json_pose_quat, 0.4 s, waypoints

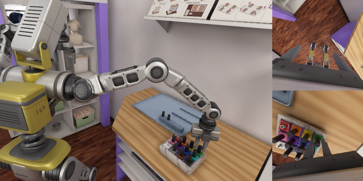R 110 -741 76, 0 0 -100, -1 -100 0, 24. L 390 101 334, 0 0 -100, 0 -100 0, 110. Base. Camera -502 -529 628, 89 16 -43, 20 -98 5
{"right": {"position": [0.110, -0.741, 0.076], "rotation": [0.000, -1.000, 0.005, -0.002], "gripper": 0.024}, "left": {"position": [0.390, 0.101, 0.334], "rotation": [0.000, 1.000, 0.000, 0.000], "gripper": 0.110}, "base": [0.000, 0.000, 0.000]}

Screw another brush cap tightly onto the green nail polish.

{"right": {"position": [0.110, -0.741, 0.077], "rotation": [-0.001, -0.932, -0.364, -0.001]}}
